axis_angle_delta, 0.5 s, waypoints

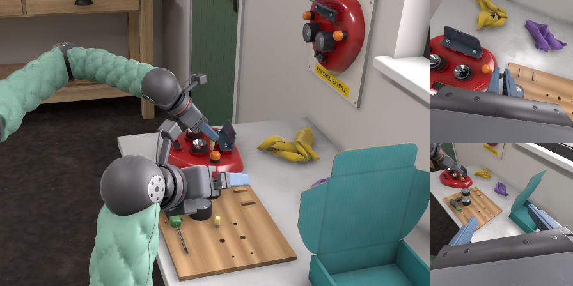R 653 8 1091, 44 79 -43, 87 -26 42, 110. L 595 517 923, 60 31 -73, 47 -88 0, 9. Camera 741 -808 1608, -9 88 -47, 99 12 4

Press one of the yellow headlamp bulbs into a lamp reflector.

right position: 0.0 0.0 0.0
left position: -6.6 15.6 -1.1; rotation: 0.03 -0.01 1.00 16.3; gripper: 0.0
